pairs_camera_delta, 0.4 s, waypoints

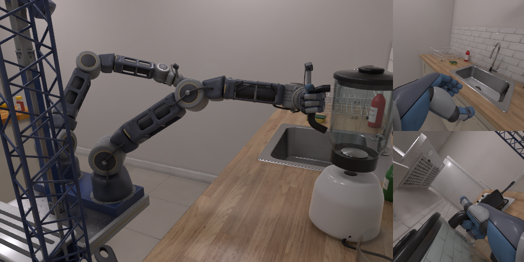R 316 -77 653, 56 6 -83, -81 28 -52, 0, tips 46 84 65, 18 33 55, 4 34 47, -10 36 50. L 25 -175 1322, 56 70 -44, -76 22 -62, 43, tips 13 -11 104, 18 -67 105, 3 -67 105, -10 -68 102. Camera 491, -2 -95 -32

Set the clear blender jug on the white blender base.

R: position x=+2 y=+6 z=+6 rotation rx=+0.0 ry=+0.3 rz=-1.0 thumb thumb_x=+0 thumb_y=+0 thumb_z=+0 index index_x=+1 index_y=+1 index_z=-4 middle middle_x=+0 middle_y=+1 middle_z=-2 ring ring_x=+0 ring_y=+1 ring_z=-3 | L: position x=+0 y=+1 z=+1 rotation rx=+0.1 ry=-0.1 rz=+0.0 grip=+1 thumb thumb_x=+0 thumb_y=+0 thumb_z=+0 index index_x=+0 index_y=+0 index_z=+0 middle middle_x=+0 middle_y=+0 middle_z=+0 ring ring_x=+0 ring_y=+1 ring_z=+0
